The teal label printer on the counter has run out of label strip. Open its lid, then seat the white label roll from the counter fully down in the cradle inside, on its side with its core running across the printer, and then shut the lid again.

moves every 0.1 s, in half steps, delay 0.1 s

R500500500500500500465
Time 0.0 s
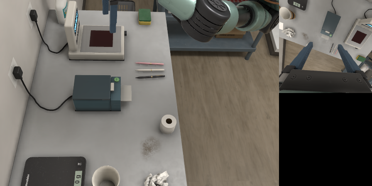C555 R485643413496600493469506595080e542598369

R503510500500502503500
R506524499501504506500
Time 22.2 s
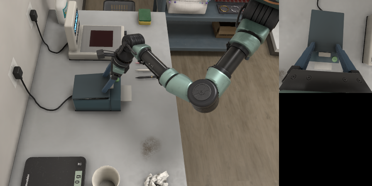C555 R477724413458591499496500600066e555659358

R503516500
R500512500
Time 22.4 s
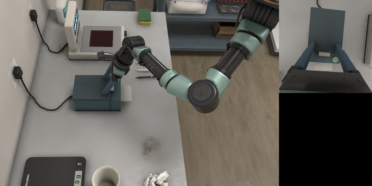C555 R478726413458591499496500600066e555660358

R500508500
hold
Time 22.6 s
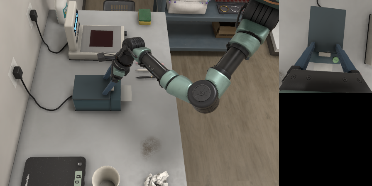C555 R478726413457590499496500600066e555660359

hold
R507488501500500500514
R514470501
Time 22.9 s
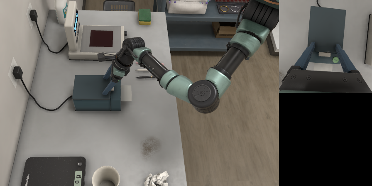C555 R478726413457590498496500600066e555660358

R527442501
R537420501
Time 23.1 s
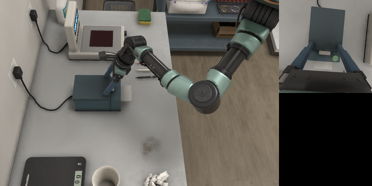C555 R480722413457590499496500600080e556658356

R540412501
R540416501
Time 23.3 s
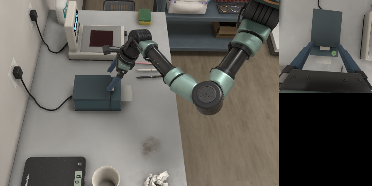C555 R484712413457590499496500600080e558654353

R530436500
R518458499500500497500
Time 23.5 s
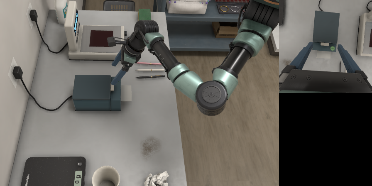C555 R488703413457590499496500600080e558651352

R508480499
hold
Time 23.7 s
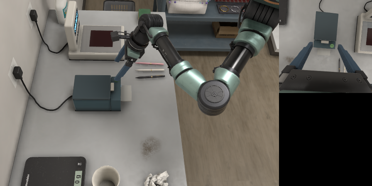C555 R490700413458591499496500600080e558650351

hold
hold
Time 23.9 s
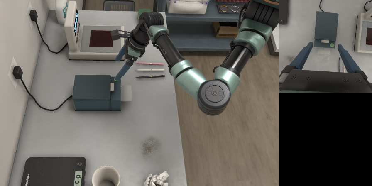C555 R490700413458591498496500600080e558650351

hold
hold
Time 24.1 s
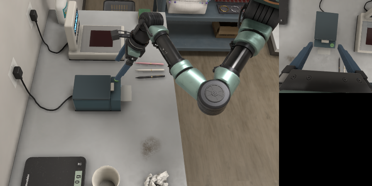C555 R490700413458591498496500600080e558650351

hold
hold
